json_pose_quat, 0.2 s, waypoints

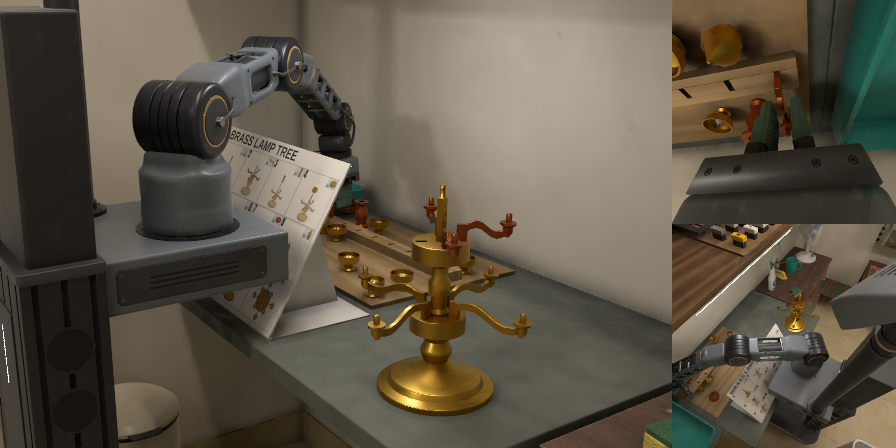R 580 362 66, 11 0 -99, 0 100 0, 18. Base. Camera -419 -1150 533, 53 80 -28, 84 -55 1
{"arm": {"position": [0.580, 0.362, 0.066], "rotation": [0.057, -0.001, 0.998, 0.000], "gripper": 0.018}, "base": [0.000, 0.000, 0.000]}

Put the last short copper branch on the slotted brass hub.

{"arm": {"position": [0.580, 0.361, 0.054]}}
